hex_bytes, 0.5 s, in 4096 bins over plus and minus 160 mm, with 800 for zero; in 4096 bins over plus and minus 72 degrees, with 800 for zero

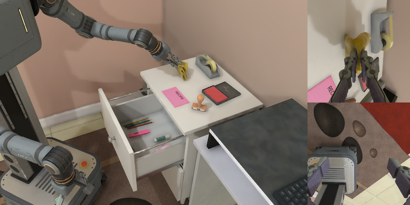R -282 864 462, 0 100 0, -41 0 -91, 106. L 106 697 1061, 67 71 23, 67 -71 21, 7. Camera 1048, 0 67 75, 100 0 0

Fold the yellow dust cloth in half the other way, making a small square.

7FF8018008008008000017DA5BC7BB71382A7CAF52
